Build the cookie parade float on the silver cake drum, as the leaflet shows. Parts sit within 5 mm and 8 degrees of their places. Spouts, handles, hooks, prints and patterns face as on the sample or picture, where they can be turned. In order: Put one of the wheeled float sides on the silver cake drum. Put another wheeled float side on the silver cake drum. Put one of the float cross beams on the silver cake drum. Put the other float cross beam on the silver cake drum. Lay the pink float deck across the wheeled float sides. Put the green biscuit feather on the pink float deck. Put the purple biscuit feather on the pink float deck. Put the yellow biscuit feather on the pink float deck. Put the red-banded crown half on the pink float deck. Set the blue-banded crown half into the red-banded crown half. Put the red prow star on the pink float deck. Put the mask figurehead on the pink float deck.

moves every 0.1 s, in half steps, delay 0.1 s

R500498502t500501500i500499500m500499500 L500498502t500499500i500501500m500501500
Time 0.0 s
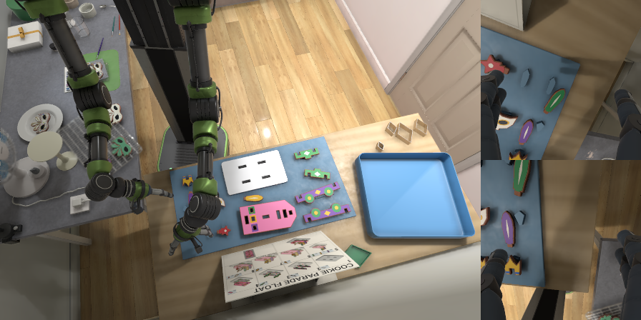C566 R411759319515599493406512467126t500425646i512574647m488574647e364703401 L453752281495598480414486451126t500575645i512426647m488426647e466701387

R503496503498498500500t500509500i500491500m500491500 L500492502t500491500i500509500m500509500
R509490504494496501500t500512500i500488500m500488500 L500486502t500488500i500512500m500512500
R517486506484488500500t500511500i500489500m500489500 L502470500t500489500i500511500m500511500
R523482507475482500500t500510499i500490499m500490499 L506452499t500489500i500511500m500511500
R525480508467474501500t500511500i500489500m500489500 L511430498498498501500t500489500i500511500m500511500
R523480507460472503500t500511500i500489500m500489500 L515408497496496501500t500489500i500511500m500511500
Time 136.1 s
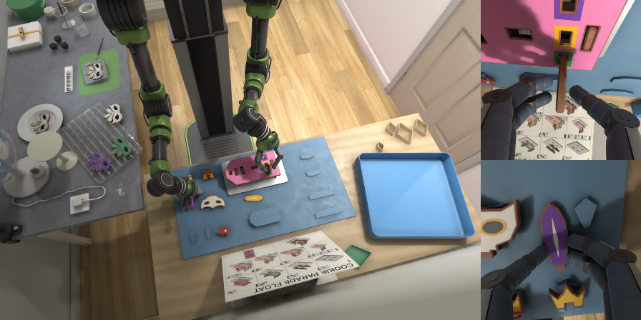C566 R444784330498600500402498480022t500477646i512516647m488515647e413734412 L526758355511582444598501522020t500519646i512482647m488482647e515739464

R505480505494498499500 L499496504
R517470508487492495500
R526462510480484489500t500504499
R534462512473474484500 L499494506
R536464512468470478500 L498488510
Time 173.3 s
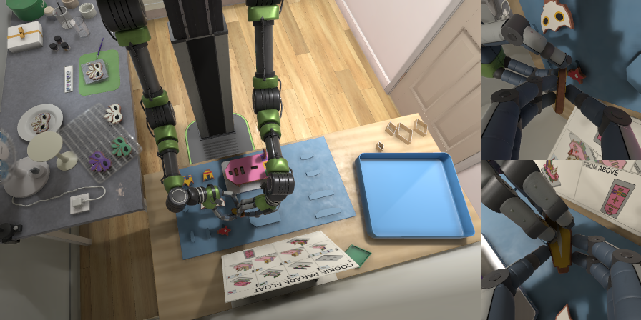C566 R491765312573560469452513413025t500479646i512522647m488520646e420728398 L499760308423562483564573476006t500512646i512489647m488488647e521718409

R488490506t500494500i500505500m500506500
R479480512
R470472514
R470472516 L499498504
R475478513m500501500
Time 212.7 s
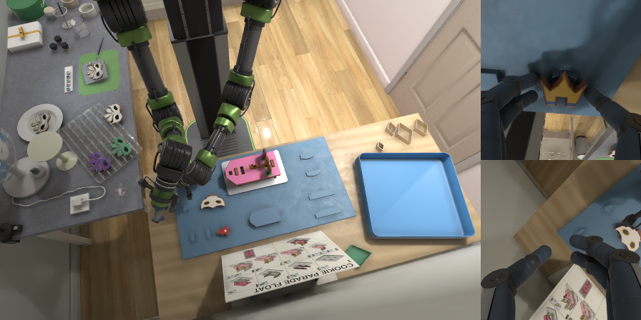C566 R437718299481595475535530589027t500477646i512521647m488521647e428723392 L439784349494596527403500476051t500534645i512465646m488467646e494722417

Lt500495500m500504500
Lt500495500m500504500
Lt500495500i500505500m500505500
Lt500495500i500500501
Lt500499500i500502500m500501500
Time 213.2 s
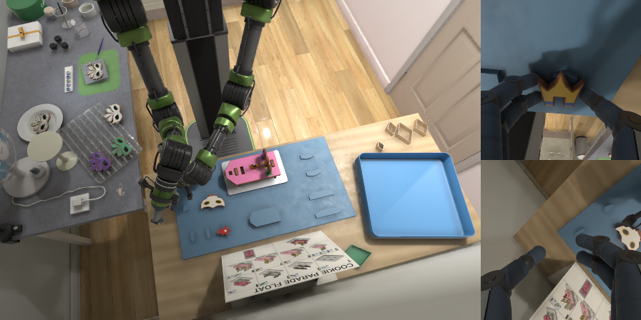C566 R437718299481595475535530589036t500473646i512526647m488526647e428723392 L439784349494596527403500476043t500529646i512466646m488471647e494722417

Lt500497499i500504499m500503499
hold
Lt500496499i500505500m500504499
R504498501 L500494502
R507498496 L500490502498500501500
R515500487 L500480500492498506500m500504499
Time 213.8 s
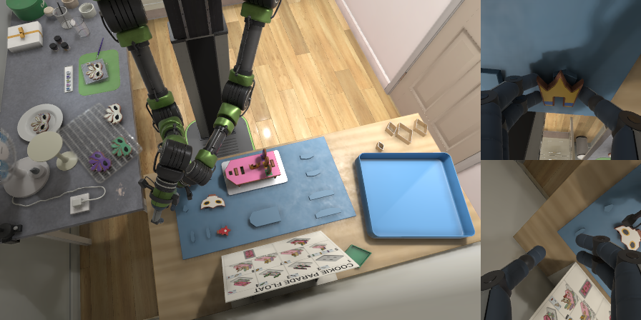C566 R438718299481595475535530589036t500473646i512526647m488526647e428723392 L439783349494596526403500476041t500528645i512468647m488471646e494722418

R525504481500498498500 L500474498483498510500
R535510471501496494500 L503474497472494516500
R543518465504494493500 L505478495463494520500
R549528456504494491500 L507482496456492523500
R552536452505492489500 L509478496453490524500
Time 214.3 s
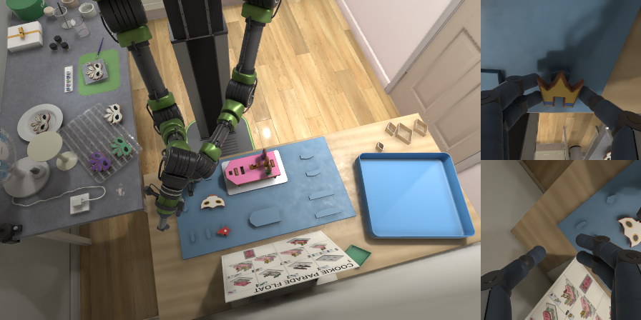C566 R444721293485596476534527590036t500473646i512526647m488526647e430720389 L439779347483598509404486474041t500528645i512468647m488472646e498728427

R552542451505492487500 L509472496451490524500
R552546451505490487500 L507464496451490524500
R551548450505490487500 L507458496452488522500
R550550452505490487500 L508450494452486522500
R548550454505490487500 L510444492452486522500
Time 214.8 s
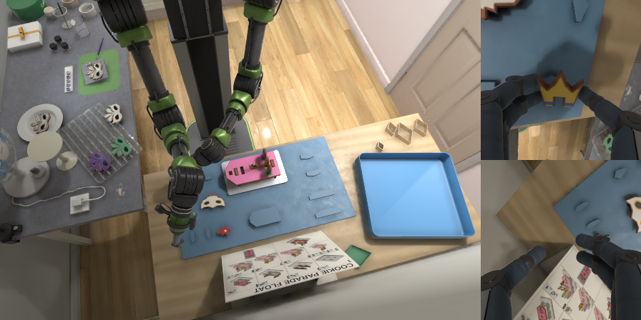C566 R454730283494598480530521593036t500473646i512526647m488526647e432715383 L440773345469592476410463475041t500528645i512468647m488472646e505735443

R547552457505490487500 L510436492450484519500
R547552457505490489500 L512432491450482519500
R544554459505492489500 L514428491451480517500
R542554462505492489500 L517424490453478518500
R539554466505492489500 L519422488453476516500
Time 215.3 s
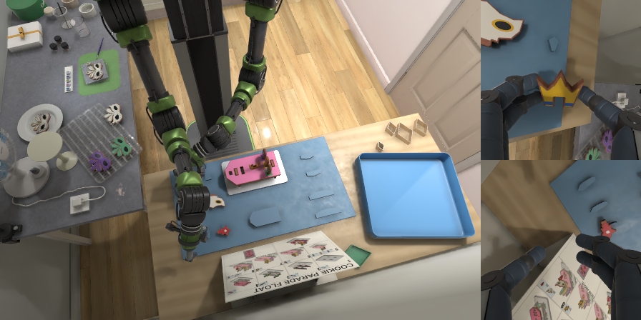C566 R463740274503599484526515595036t500473646i512526647m488526647e434709378 L443760342463575445419445480041t500528645i512468647m488472646e510738456

R534550469505492489500 L524422485456474514500
R529546472 L528424486456472512500
R523540479501496494500 L534426487458468513500
R518532484501496496500 L538428488458466511500
R512522491 L546432488463462510500
